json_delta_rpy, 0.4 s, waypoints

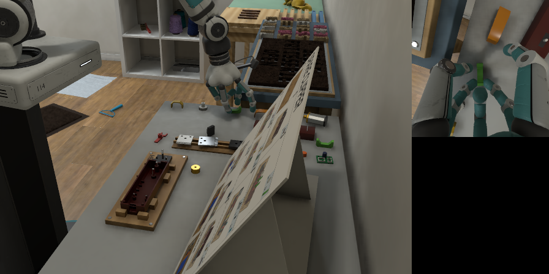R 523 329 829, 18 10 -98, -41 -90 -17, 31, tips 0 -36 147, 73 -24 147, 8 11 147, 12 -17 93, -13 -4 147. Base. Camera 842 -751 1364, -30 81 -50, 94 34 0

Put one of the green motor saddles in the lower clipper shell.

{"arm": {"position": {"x": -1.1, "y": -15.5, "z": 5.3}, "rotation": {"roll": 0.0, "pitch": 0.1, "yaw": 0.0}, "grip": 0.18, "index": {"index_x": -0.3, "index_y": 0.2, "index_z": 0.1}, "middle": {"middle_x": -4.6, "middle_y": -3.1, "middle_z": -2.5}, "ring": {"ring_x": 0.5, "ring_y": 0.0, "ring_z": 1.2}, "little": {"little_x": 4.5, "little_y": 2.2, "little_z": -2.2}}, "base": {"forward": -0.7, "left": 0.5, "turn_left": 0.0}}
